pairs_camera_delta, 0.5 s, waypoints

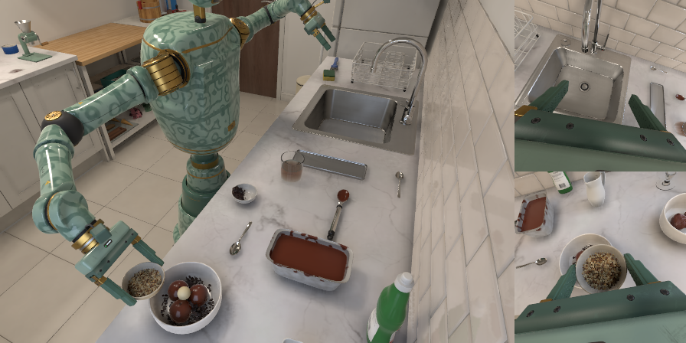R -233 224 652, 67 70 24, -35 58 -74, 84. L 298 -529 1298, 67 70 25, -33 59 -74, 110. Base. Camera 716, 0 -79 -62

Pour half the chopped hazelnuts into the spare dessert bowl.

R: position x=-10 y=+3 z=-4 rotation rx=+0.0 ry=-0.3 rz=+0.4 grip=-4 | L: position x=+0 y=+0 z=+0 | base forward=+0 left=+0 turn_left=+0.0
